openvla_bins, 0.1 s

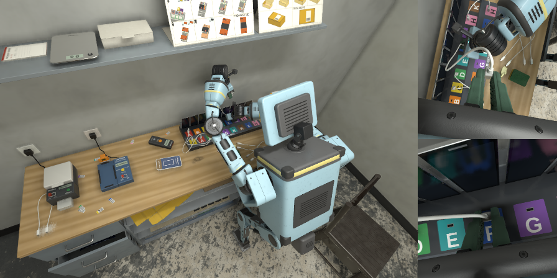R 154 -158 1628, -28 13 95, 91 -28 30, 13. L 128 -266 1277, 33 45 83, 40 73 -55, 10. Base. Camera 2036, 6 -62 -78

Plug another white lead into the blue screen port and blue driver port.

127 128 128 128 128 128 0 128 128 128 128 128 128 0 128 128 128
